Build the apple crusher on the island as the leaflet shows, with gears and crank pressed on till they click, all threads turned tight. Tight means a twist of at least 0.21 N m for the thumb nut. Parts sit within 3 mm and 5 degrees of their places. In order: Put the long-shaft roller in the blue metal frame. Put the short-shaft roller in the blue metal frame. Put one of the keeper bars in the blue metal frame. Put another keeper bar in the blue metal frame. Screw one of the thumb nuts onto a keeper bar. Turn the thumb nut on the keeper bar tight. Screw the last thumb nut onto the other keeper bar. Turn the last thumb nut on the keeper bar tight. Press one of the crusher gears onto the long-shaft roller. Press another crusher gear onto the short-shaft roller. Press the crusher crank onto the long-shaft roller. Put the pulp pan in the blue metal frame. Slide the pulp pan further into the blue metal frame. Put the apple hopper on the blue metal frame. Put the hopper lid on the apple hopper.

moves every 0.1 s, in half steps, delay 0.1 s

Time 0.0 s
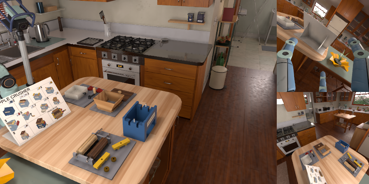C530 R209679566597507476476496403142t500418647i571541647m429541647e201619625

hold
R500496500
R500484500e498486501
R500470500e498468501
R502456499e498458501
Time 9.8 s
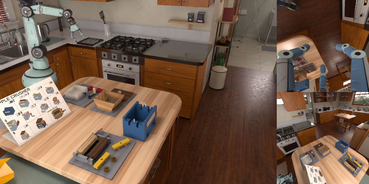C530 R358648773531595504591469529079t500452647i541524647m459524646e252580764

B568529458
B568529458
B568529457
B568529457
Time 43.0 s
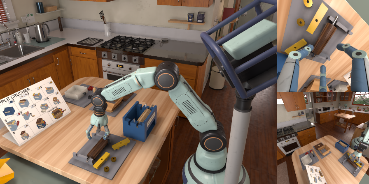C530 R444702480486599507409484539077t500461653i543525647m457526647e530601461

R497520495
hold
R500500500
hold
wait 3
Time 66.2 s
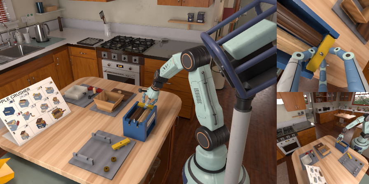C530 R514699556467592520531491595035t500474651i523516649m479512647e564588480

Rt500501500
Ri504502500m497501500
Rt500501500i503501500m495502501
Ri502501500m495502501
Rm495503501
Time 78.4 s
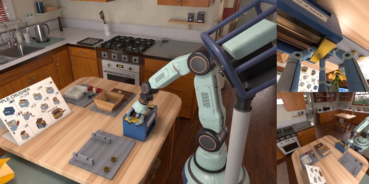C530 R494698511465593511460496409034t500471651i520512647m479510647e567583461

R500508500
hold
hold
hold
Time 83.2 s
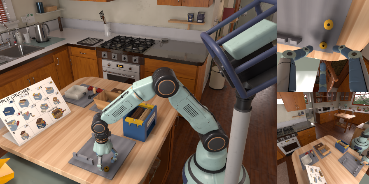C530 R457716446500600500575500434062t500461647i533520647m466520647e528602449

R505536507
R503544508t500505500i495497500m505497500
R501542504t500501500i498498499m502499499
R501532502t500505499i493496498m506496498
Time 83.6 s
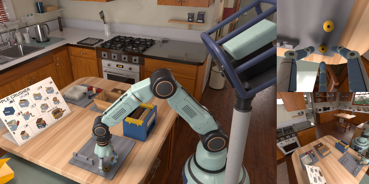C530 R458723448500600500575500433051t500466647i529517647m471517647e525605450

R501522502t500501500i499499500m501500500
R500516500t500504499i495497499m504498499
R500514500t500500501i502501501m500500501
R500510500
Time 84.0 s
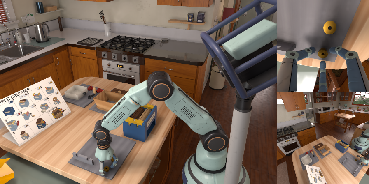C530 R458727448500600500575500434045t500469646i526515646m473516646e523606450

hold
hold
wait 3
R500502500
R500506500
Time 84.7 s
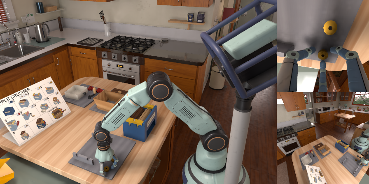C530 R458728448500600500575500434046t500469647i527516647m473515647e523607450

R500506500
R500506500
R500500500
hold
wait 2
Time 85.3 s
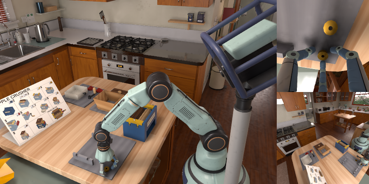C530 R458729448500600500575500434046t500469647i527516647m473515647e522607450

hold
hold
R500498500
R500496500
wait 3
Rt500507500i495497500m505497500
hold
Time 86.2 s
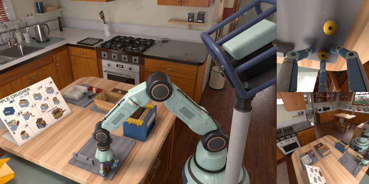C530 R458729448500600500575500434046t500469647i527516647m473515647e522607450

Rt500507500i495497500m505497500
Rt500507500i495497500m505497500
Rt500506500i495497500m505497500
Rt500507500i495497500m505497500
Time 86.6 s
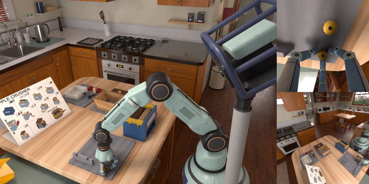C530 R458729448500600500575500434030t500478647i521512647m480512647e522607450

Rt500507499i495497499m505497499
Rt500503499i498499499m502499499
Rt500505497i494496497m506496497
Rt500508496i490494495m510493495
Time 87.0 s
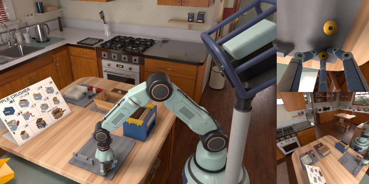C530 R458729448500600500575500434025t500482648i519511647m482511647e522607450

Rt500510495i488493494m513492494
hold
R500494500
R500486500m512492494
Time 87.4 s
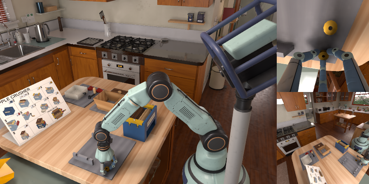C530 R458729448500600500575500434023t500482647i518510646m482511647e522607450

R500478500
R500472500
R501458502
R502438506
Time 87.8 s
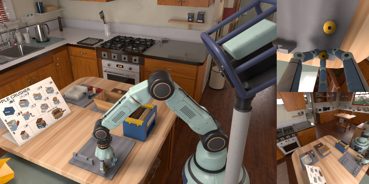C530 R458725448500600500575500434023t500482647i518510646m482511647e525605450

R505414521500504500500
R511398544501508502500
R519396569501512504500
R526408592500516510500
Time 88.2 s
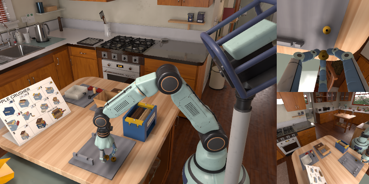C530 R459707453499600500573501431023t500482647i518510646m482511647e533597452

R533426606501520516500
R539440614505522521500
R543454617508522521500i488495495
R548462620508524521500
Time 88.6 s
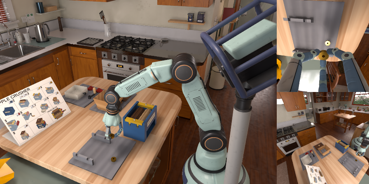C530 R467689478486599503560511421023t500482647i518510646m482511647e554587458

R551472621507524517500
R553478621508524511500
R555486620507524503500
R559490620501524494500
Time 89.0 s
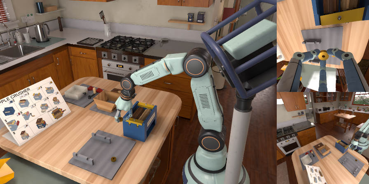C530 R476683501476597510545520413023t500483646i517511646m482511647e562584460

R562494620495524486500
R567500619491524480500
R569504615487524478500
R570510614485524479500
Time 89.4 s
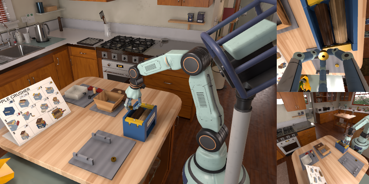C530 R491682526486598510531514406023t500483646i517511646m482511647e561586467

R569514605487522482500
R565518593491520487500
R555522571494516492500
R538522547498510497500
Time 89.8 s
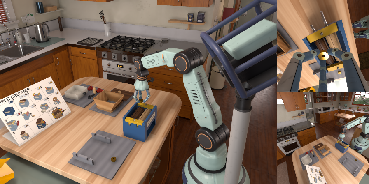C530 R508685550499600500514501401023t500483646i517511646m482511647e556592484

R520516525
R506508508502502499500
hold
R500500500
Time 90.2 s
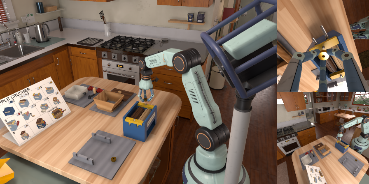C530 R511688555500600500511500401023t500483646i517511646m482511647e556593487

Rt500508497
hold
hold
hold
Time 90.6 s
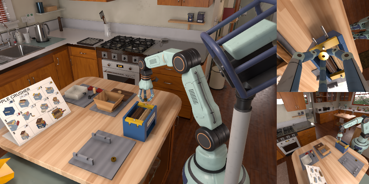C530 R512688555500600500511500401023t500482647i517511646m482510647e556593487

R503512500
R504522502
R504522502499502498500
R504516502
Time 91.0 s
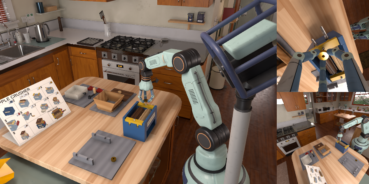C530 R512690555500600500511500401023t500482647i517511646m482510647e556594487

R501510502
hold
hold
hold
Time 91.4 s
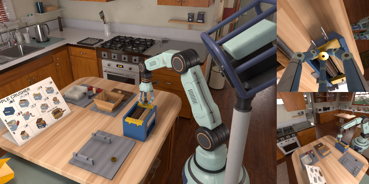C530 R512693555501600500510500400023t500482647i517511646m482510647e555594488

Ri489494495m513493493
hold
hold
hold
R500502500501500502500
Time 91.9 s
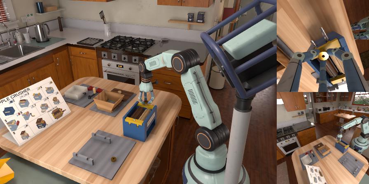C530 R512693555501600500510500400023t500482647i517510646m482510646e555594488

R500506500
R502506499
R500506500
R500504500
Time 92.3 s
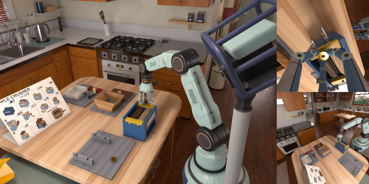C530 R512694555500600500510500400023t500482647i517510646m482510646e555594488

R500504500
R500504500
R500506500
R500506500
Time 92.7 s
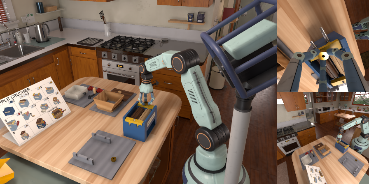C530 R512695555500600500510500400023t500482647i517510646m482510646e555595489

R500500500
hold
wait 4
R500500500500510500500
R500500500500526500500t499512494i484493492m517490491
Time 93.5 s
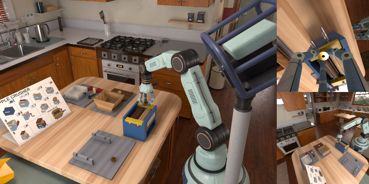C530 R512695555500600500510500400023t500482647i517510646m482510646e555595488

R500500500500548500500t499513494i483493492
R502500499500570500500m517489490
R502500499500588500500
R502500499500598500500
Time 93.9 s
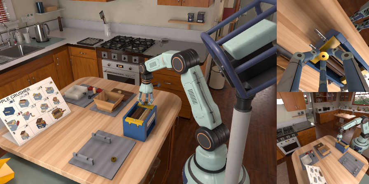C530 R513695555500600500468501405022t500483647i517510646m482511646e555595488

R502500499500602500500
R502500499500604500500
R502500499501602502500
R500500500501602502500
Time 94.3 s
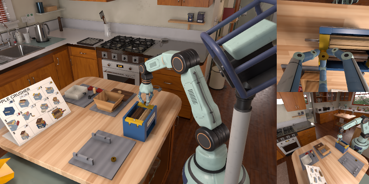C530 R513695555501600501411501454022t500483647i517510646m482511646e555594488

R499500498498602501500
R499500498498604501500
R500500500501604502500
R499500498501604502500
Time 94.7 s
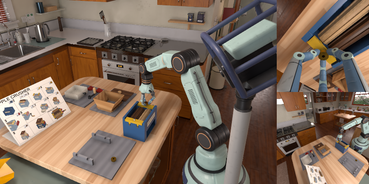C530 R513695555501600500402501519022t500483647i517510646m483511646e555594488

R499500498500604500500
R500500500498602501500
R500500500500602503500t499512494i482493491
R500500500501604502500
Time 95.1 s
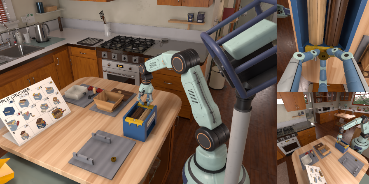C530 R513695554500600500451500587022t500483647i517510646m483511646e555594488

R498500501500604500500
R498500501500604500500
R500500500500602500500
R500500500500604500500
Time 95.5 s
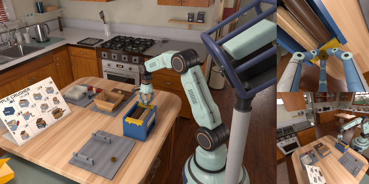C530 R512695554501600500516499599022t500482646i517510646m483511646e555594488

R501500502501604502500
R501500502501604502500
R501500502498602501500
R501500502498604501500
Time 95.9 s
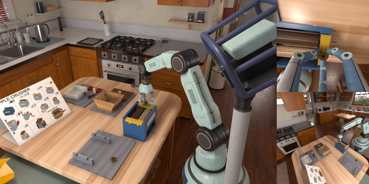C530 R512695555500600501580499560022t500482646i517510646m483510646e555594488

R501500502500604500500
R501500502500602500500
R501500502500602500500
R501500502500600500500
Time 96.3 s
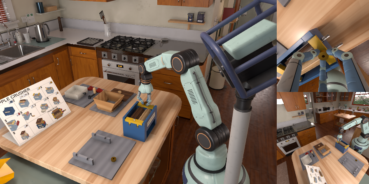C530 R512695555500600500597500478022t500482646i517510646m482510646e555595489

R500500500500584500500
R500500500501560502500
R500500500500532500500
Rt499512495i482494492m517488491
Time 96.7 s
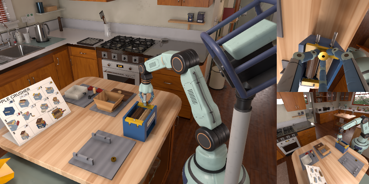C530 R512695555500600500572500430022t500482646i517510646m482510646e555595489

hold
hold
Rt500506497i491497496m509494496
Rt500500499i500499500m501500500
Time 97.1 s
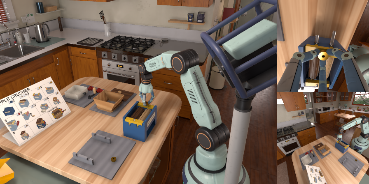C530 R512695555501600500570500429023t500482647i517510646m482510646e555595489

R500500500500496500500t500498500i502501500m499501500
R500500500500488500500t500496500i504502500m497502500
R500500500500462500500t500493500i505503500m495503500
R502500499500432500500t500493500i505503500m494504500
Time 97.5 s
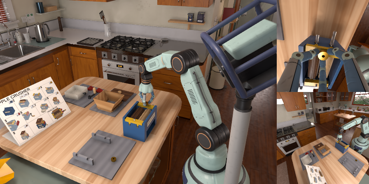C530 R512695555501600500575500434029t500479647i520512647m480511647e555595489

R502500499502406499500t500496500i503501500m498502500
R502500499502390499500i501500500
R500500500500382500500m501499500
R500500500500382500500
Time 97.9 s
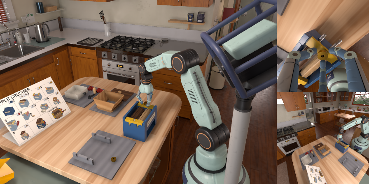C530 R512695555501600501600499501038t500473647i523513647m476514647e555595488

R500500500500384500500
R502500499499380498500
R502500499499380498500
R500500500500380500500
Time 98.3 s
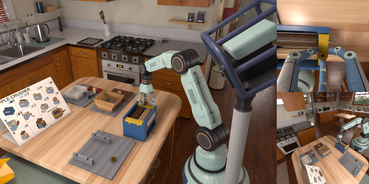C530 R513695555501600500562499578037t500473647i523513647m477513647e555595488

R500500500500382500500
R500500500502382499500
R500500500502382499500
R500500500499382498500
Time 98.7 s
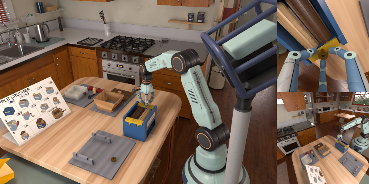C530 R512695555500600501479499598037t500473647i523513647m477513647e555594488

R500500500499382498500
R500500500500382500500
R500500500500382500500
R500500500502382499500
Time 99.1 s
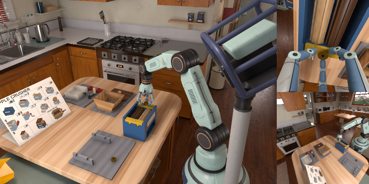C530 R513695555500600500412500547037t500473647i523513647m477513647e555594488

R500500500502380499500
R500500500500382497500
R500500500500382497500
R498500501499380498500
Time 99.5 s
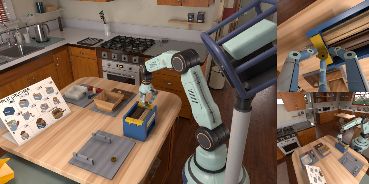C530 R513695555500600501404501472037t500473647i523513647m477513647e555594488

R500500500500382500500
R500500500500380500500
R500500500502380499500
R500500500502386499500
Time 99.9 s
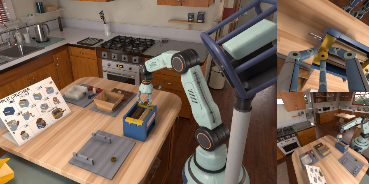C530 R512695555500600500472500404037t500473647i523513647m477513647e555594488

R500500500500406500500
R500500500499432498500
R500500500500462500500
hold
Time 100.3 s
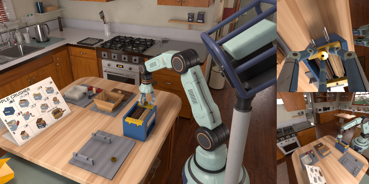C530 R512695555501600500530500405037t500473647i523513647m477513647e555595488

hold
hold
Rt500505500i491495500m509495500
R499500498
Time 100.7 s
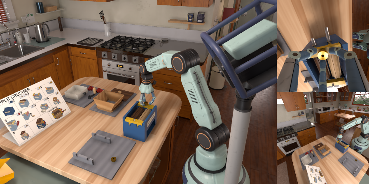C530 R512695555500600500535500406035t500474647i522513647m478512647e555594488

R499500498500502500500t500505500i495497500m505497500
R500500500500504500500t500505500m500500499
R500500500500514500500t500501500i497499499m503499499
R500500500500526500500t500505498i490495496m510495496
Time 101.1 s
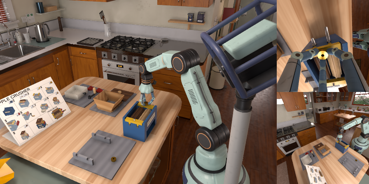C530 R512695555500600501531501405026t500479647i518510647m481511647e555594488

R500500500500548500500t500509495i484492492m516491492
R500500500500570500500t500513494i481490490m518489490
R500500500500590500500i481491490
R502500499500602500500
